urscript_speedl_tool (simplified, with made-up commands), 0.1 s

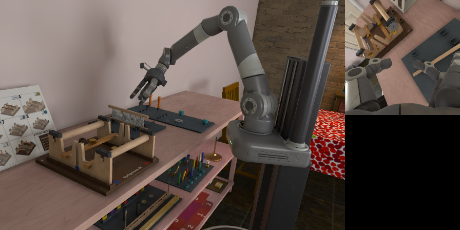R -123 347 1335, -43 72 -55, -36 42 83, 51, tips 0 -38 160, 30 124 157, 0 36 163, -30 124 157. Base. Camera 543, 3 30 95, 100 -9 0

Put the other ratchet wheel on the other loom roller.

speedl(in_tool([-0.167, 0.120, -0.104, -0.54, -0.30, 0.73]), a=5)
rq_move(169)
set_thumb([0.000, 0.000, 0.000])
set_index([0.000, 0.000, 0.000])
set_middle([0.000, 0.000, 0.000])
set_ring([0.000, 0.000, 0.000])
set_base([0.000, 0.000, 0.00])
